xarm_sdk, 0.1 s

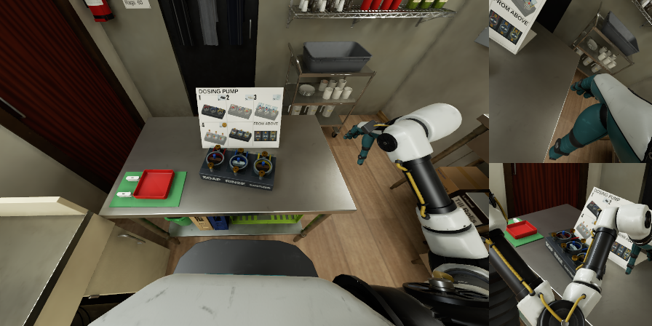R 455 -377 247, 0 0 -100, 100 0 0, 96, tips 15 -12 123, 21 106 124, 4 106 125, -13 107 122, -28 104 102. Base. Head 1 53. Camera 65 -4 678, 59 2 -80, 2 -100 0
arm.set_servo_cartesian([455.0, -377.5, 247.2, -179.9, -0.2, 90.0])
arm.set_gripper_position(850)
arm.move_thumb(14.9, -12.0, 123.1)
arm.move_index(21.1, 105.6, 124.2)
arm.move_middle(3.9, 106.3, 125.3)
arm.move_ring(-12.6, 106.7, 121.6)
arm.move_little(-28.2, 104.4, 102.2)
base.move(0.0, 0.0, 0.0)
head.move(1.3, 53.5)

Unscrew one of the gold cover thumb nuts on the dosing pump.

arm.set_servo_cartesian([454.9, -377.2, 248.0, -179.9, -0.1, 90.0])
base.move(-0.4, 0.5, 0.1)
